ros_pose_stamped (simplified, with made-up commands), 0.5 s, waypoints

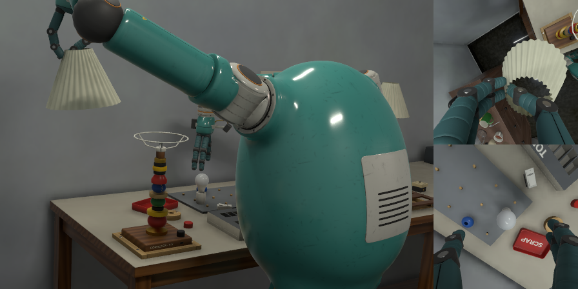R 562 -187 149, 1 0 -100, -57 82 0, 126, tips 0 -75 146, 12 73 147, -12 73 147. L 391 424 502, 13 17 -98, -61 -76 -22, 0, tips 0 8 145, 12 -7 147, -12 -6 147. Base. Camera -885 1181 601, 70 -69 -19, -69 -72 7
right_pose: {position: {x: 0.5623, y: -0.1867, z: 0.1492}, orientation: {x: -0.298, y: 0.954, z: 0.001, w: 0.006}}
right_gripper: {position: 0.1261}
right_thumb: {thumb_x: 0.0000, thumb_y: -0.0750, thumb_z: 0.1458}
right_index: {index_x: 0.0115, index_y: 0.0734, index_z: 0.1466}
right_middle: {middle_x: -0.0115, middle_y: 0.0734, middle_z: 0.1468}
left_pose: {position: {x: 0.3905, y: 0.4235, z: 0.5020}, orientation: {x: -0.938, y: 0.329, z: -0.033, w: 0.103}}
left_gripper: {position: 0.0000}
left_thumb: {thumb_x: 0.0000, thumb_y: 0.0082, thumb_z: 0.1449}
left_index: {index_x: 0.0115, index_y: -0.0065, index_z: 0.1466}
left_middle: {middle_x: -0.0115, middle_y: -0.0062, middle_z: 0.1466}
base: {forward: 0.0000, left: 0.0000, turn_left: 0.000}

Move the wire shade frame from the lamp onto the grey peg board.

right_pose: {position: {x: 0.5412, y: -0.1505, z: 0.1798}, orientation: {x: -0.313, y: 0.950, z: 0.001, w: 0.007}}
right_gripper: {position: 0.0977}
right_thumb: {thumb_x: 0.0000, thumb_y: -0.0583, thumb_z: 0.1457}
right_index: {index_x: 0.0115, index_y: 0.0534, index_z: 0.1465}
right_middle: {middle_x: -0.0115, middle_y: 0.0539, middle_z: 0.1467}
left_pose: {position: {x: 0.3905, y: 0.4237, z: 0.5022}, orientation: {x: -0.938, y: 0.329, z: -0.033, w: 0.103}}
left_thumb: {thumb_x: 0.0000, thumb_y: 0.0009, thumb_z: 0.1416}
left_index: {index_x: 0.0115, index_y: -0.0019, index_z: 0.1446}
left_middle: {middle_x: -0.0115, middle_y: -0.0006, middle_z: 0.1443}
base: {forward: -0.0001, left: 0.0000, turn_left: 0.000}
